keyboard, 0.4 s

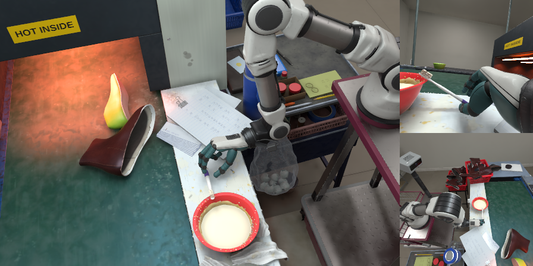R -37 1089 750, -51 71 -49, -85 -52 12, 25, tips 15 27 124, 24 67 125, 6 67 125, -10 40 66. Camera 1128, -5 77 64, 100 6 0

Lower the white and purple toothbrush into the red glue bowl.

> a6 f10 s5
